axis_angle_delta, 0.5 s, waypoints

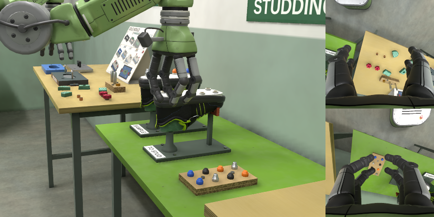R 362 -384 988, 0 0 -100, 0 100 0, 23, tips 18 -20 147, 18 19 146, -18 19 146, -18 -19 146. L 483 350 1006, 0 0 -100, 0 100 0, 126, tips 18 74 147, 18 -74 147, -18 -74 147, -18 74 147. Base. Camera -193 -936 1159, 67 70 -24, 73 -69 2

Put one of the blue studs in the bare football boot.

right position: 3.8 -2.9 -4.9; rotation: 0.01 0.02 1.00 16.0; gripper: 2.3; thumb: 0.0 0.1 0.0; index: 0.0 0.0 0.0; middle: 0.0 0.0 0.0; ring: 0.0 0.0 0.0
left position: 0.1 0.0 0.0; rotation: 0.04 1.00 -0.01 0.1
base: 0.0 0.0 0.0
